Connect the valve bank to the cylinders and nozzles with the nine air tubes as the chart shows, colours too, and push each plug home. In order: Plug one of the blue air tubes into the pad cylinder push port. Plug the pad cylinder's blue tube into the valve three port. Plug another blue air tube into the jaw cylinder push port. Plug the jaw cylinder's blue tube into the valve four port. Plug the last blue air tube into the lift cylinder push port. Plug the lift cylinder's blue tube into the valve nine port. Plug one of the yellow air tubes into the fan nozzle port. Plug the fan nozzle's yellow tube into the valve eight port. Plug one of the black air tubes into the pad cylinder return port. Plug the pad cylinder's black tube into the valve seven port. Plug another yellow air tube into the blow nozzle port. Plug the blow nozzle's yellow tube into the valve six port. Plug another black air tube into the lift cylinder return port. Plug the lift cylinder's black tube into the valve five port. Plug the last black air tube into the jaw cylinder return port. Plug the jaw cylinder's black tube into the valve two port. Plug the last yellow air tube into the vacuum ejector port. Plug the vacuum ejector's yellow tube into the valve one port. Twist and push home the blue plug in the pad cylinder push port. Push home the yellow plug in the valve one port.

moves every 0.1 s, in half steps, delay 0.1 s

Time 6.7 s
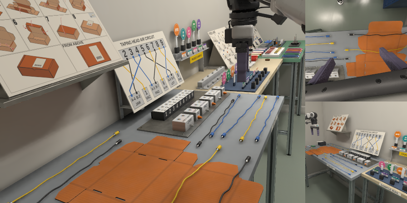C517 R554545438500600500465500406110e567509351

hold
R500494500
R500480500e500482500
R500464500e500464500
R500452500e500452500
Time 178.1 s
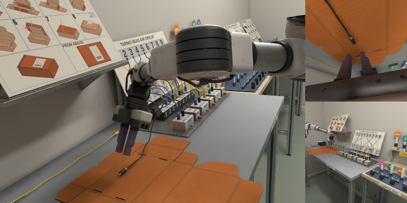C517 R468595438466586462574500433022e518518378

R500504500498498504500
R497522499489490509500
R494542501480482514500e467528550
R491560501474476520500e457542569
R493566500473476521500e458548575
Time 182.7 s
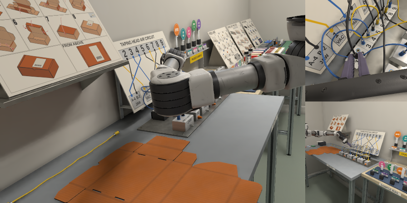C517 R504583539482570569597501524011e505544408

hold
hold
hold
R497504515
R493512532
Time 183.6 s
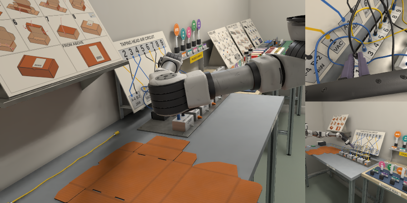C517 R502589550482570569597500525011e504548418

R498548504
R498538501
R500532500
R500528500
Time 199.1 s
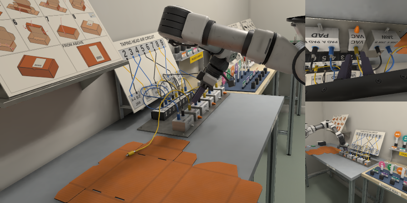C517 R535587532445583510482500402022e514507457

R515420466498490492500e492482463
R489436449498484492500e492474447
R459456429499476494500e486480425
R435470413499470498500e483484408
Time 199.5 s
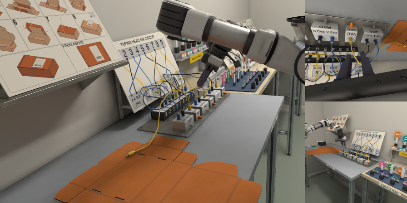C517 R537571524450586506489500401022e512503446

R421480405500466500500
R417484402500466500500
R417490402498466501500
R417498405498466501500
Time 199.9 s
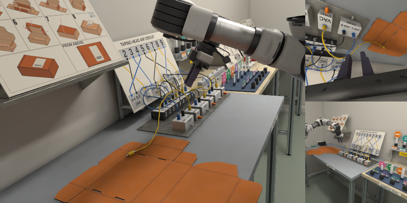C517 R518567501450586493516501401022e510501424

R418512407500466500500
R420528408500464500500
R421546409500464500500
R423558413499466498500e503534433
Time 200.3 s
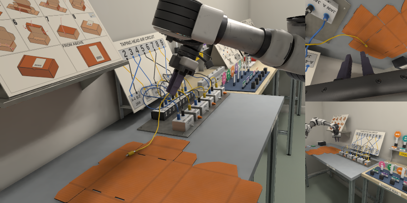C517 R503570485453586482537501407022e511503406

R423564413499466498500e503538438
R425564416500468500500e506536443
R430562420501474502500e508534451
R440560429500480500500
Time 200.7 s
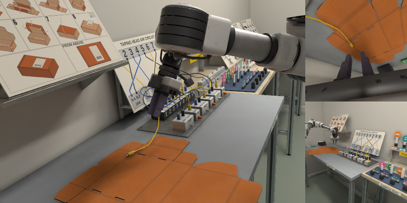C517 R488584467459587471558500418022e512511394

R450554441500488500500
R462544455500494500500
R476530470
R485518483
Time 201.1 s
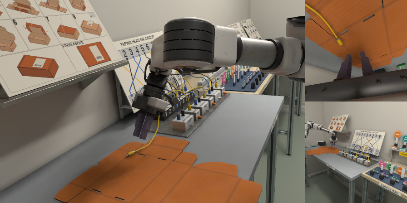C517 R478594455462587468564500423022e514516388

hold
hold
hold
R500500500
R500502500498500501494
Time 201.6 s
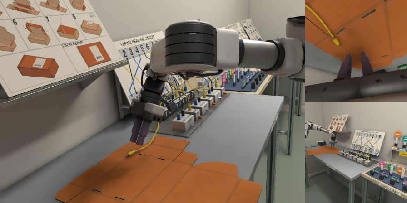C517 R477596454462587468564500423022e514516387

R496508509496498505500
R489514520492498510500
R480528537487496517500
R474544550481494523500
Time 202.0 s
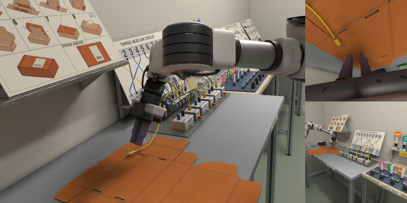C517 R474599457457582463565500424016e510518395

R475550549479496524500
R483550535483498519500
R491538517491498512500
R497524506
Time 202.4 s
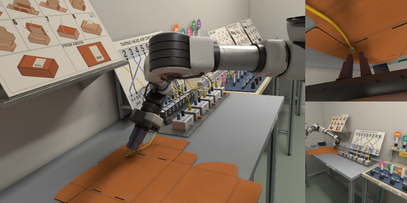C517 R471608465448571453567500426016e505525412

R501512502
hold
hold
R500504500501500497484
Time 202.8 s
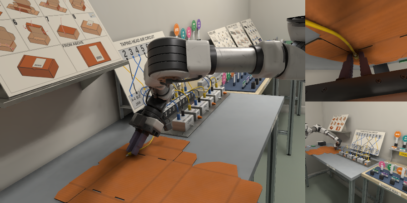C517 R471610465447570452567501426016e504525413

hold
hold
hold
hold
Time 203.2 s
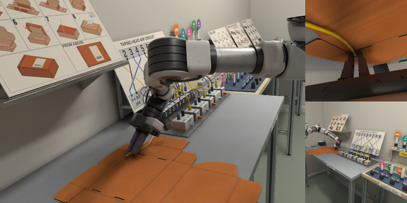C517 R471610465447570452567500426010e504526413

hold
R501492502
R505478501
R521460504506494494500
R545448506512486488500
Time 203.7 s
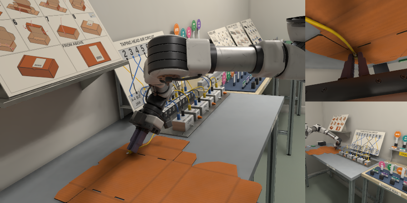C517 R474604466451573453569500428010e505523412

R578444515520476483500e510458482
R600444520526466480500e512456484
R603442533534460475500
R589436545541458471500
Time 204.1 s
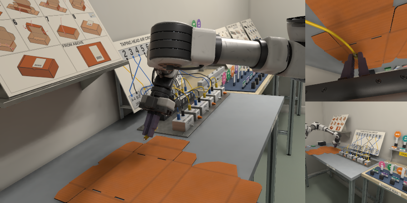C517 R491594470469586459583502444010e507516407

R560426567552456470500
R532414586560456472500
R510404601569456476500
R502402610575456482500
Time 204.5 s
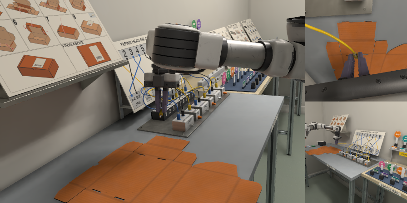C517 R499577487495600492596502472010e508518400

R496416620578454487500
R497436629581454492500
R497468634580454497500
R500494630574458503500e493578500
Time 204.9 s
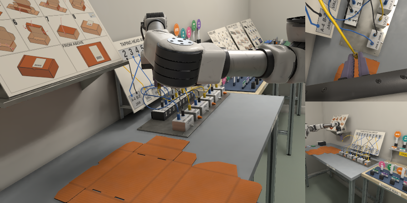C517 R499564515493587549599502510010e508528397

R502524610559468505500
R500550583542476505500
R498572552525486504500
R497576530
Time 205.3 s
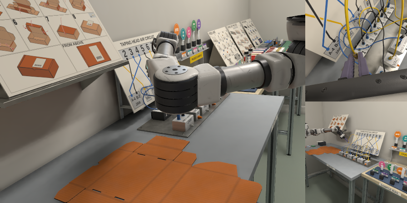C517 R499573530483572568597500524010e507543400

R497562515
R500542507
R499522503
hold
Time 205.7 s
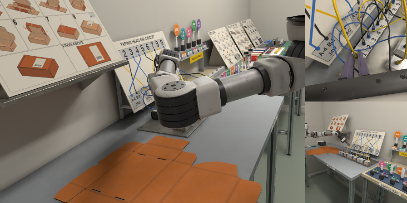C517 R499582532482571568597500524010e507549401

hold
hold
hold
hold
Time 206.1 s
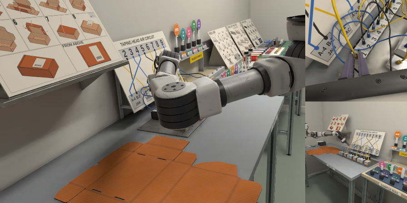C517 R499583532482571568597500525010e507549401

hold
hold
hold
R505516509
R508534518
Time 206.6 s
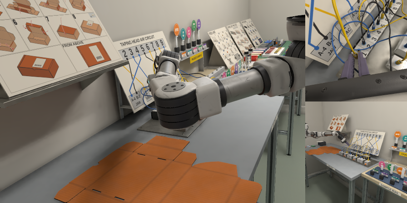C517 R499583532482571568597500525010e507549401

R513552527503500501500
R514558531
R510546529
R505530525
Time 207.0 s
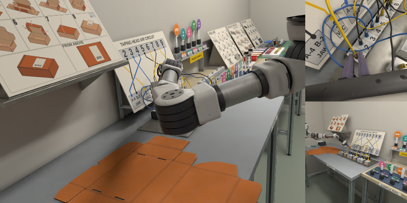C517 R501593538482570569597500524010e507556407

R499514522
R500506523
R498500524
R498498524
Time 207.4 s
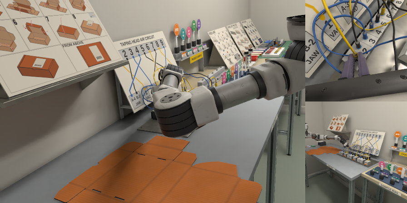C517 R502596543482570569597500524010e507557411

R497498518
R495496507
R493492495
R486488485
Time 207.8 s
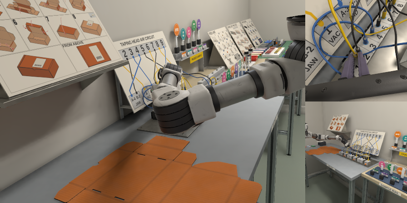C517 R501595545482570569597501524010e506557413

R483488482
R484490484
R489496490
hold
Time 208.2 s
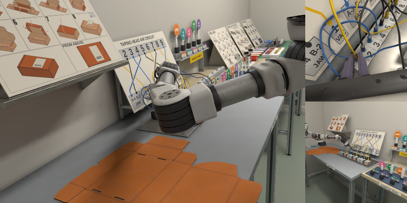C517 R497593542482570569597501524010e506555410

hold
hold
hold
hold
R509504495
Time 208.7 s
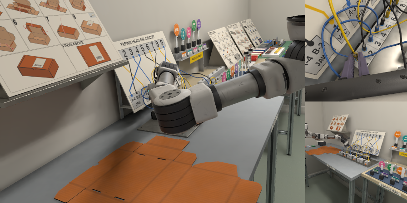C517 R497593542482570569597501524010e506555410

R517508490501500497500
R520512491
R516512491
R510510494
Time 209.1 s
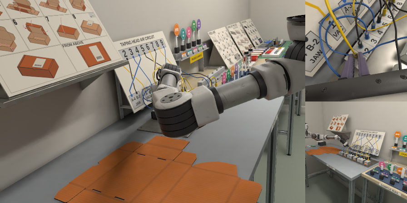C517 R501595540483570569597499524010e507558408

R503506498
R500504504
R499502510
R499500514
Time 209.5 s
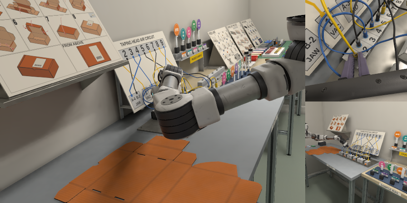C517 R501596541483570569597499524010e507558409

R499500519
R498500520
R498500520
R498500517
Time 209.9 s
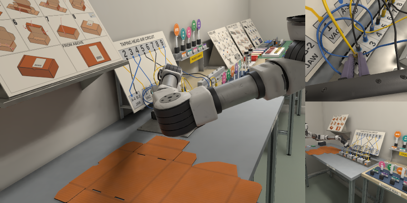C517 R501596544483570569597499524010e507558413

R499500514
hold
R499500503
hold
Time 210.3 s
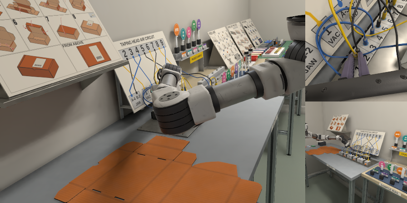C517 R501596546483570569597499524010e506558414

hold
hold
hold
R493500492
R485500486498498501500
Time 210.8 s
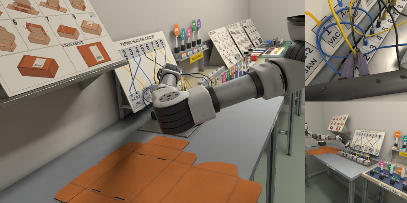C517 R501596546483570569597499524010e506558414

R479498480
R482498481
R487500486
hold
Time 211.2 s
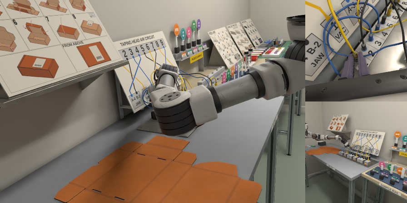C517 R497596542482570569597500525010e507557411

R500504500
R501506502
R498508501
hold
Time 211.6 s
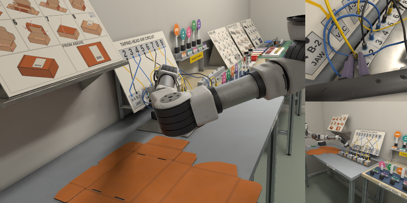C517 R497597542482570569597500525010e507558411

R498504501
hold
hold
hold
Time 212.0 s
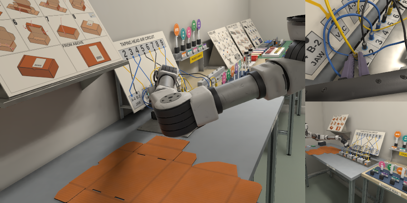C517 R497597542482570569597500525010e507558411

hold
R498506501
R498508501
R497512499e498498501
R497516499
R497520499498500501500
R498522501
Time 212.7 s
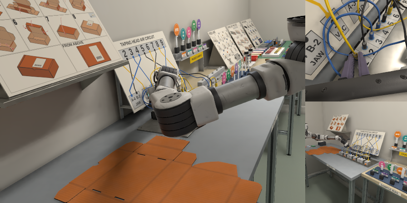C517 R497597542482569570597500525010e507558410

R497526502
R496528500
R496528500
R496530500
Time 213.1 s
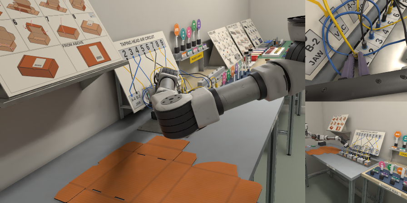C517 R497598542482568571597500524011e507559410

hold
hold
R496516500
R496506500
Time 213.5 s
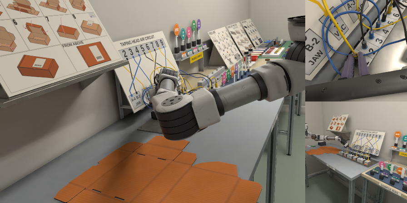C517 R497598542482568571597500524011e507559410

R496502500
hold
hold
hold
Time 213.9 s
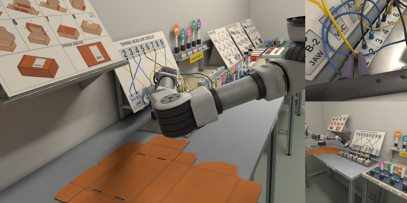C517 R497598542483570569597500524011e507558410

hold
R500502500500500500500
hold
hold
hold
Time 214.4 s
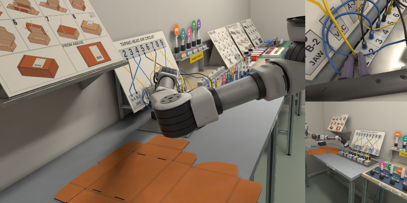C517 R497598542483570570597500524011e507558410

R498502501500500500510
R498502501500500500505
hold
hold
hold
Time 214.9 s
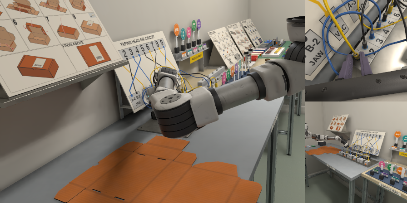C517 R497598542483570570597500524016e507558410

hold
hold
R500506500
R499512498498500501500
R497516499
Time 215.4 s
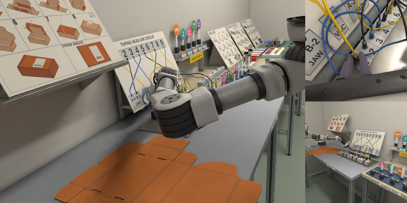C517 R497599542482570569597500524016e507558410

R498512501
R499508503
R499508505
R499508510
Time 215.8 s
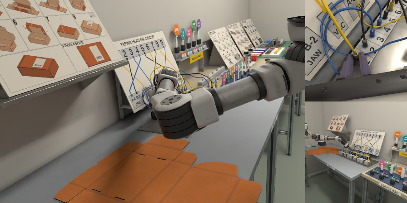C517 R497600542482570569597501524016e507559410

R496508514
R496508516
R499502503
hold
